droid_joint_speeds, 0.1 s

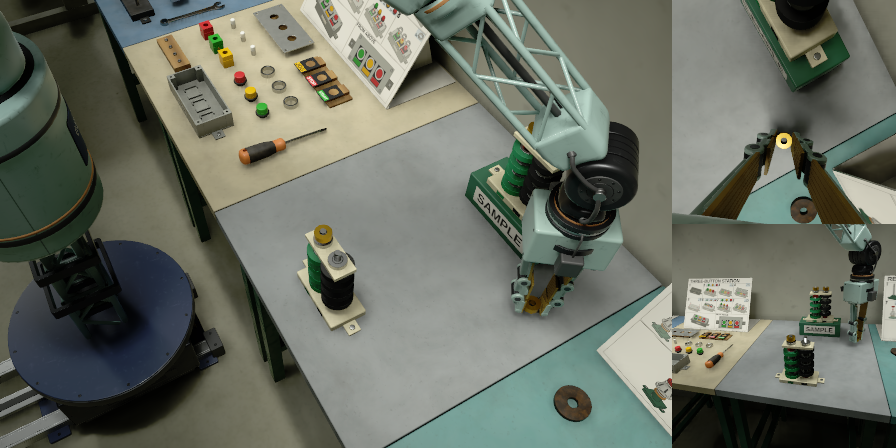R joints 47 67 66 0 47 81, 711 -723 45, 0 0 -100, 79 -62 0, 29. Torso joints 227. Camera 159 -1014 970, 29 52 -81, 87 -49 0

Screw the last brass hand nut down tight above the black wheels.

[0.03, -0.29, 0.44, -0.02, -0.15, -0.65, 0.88, 0.000]
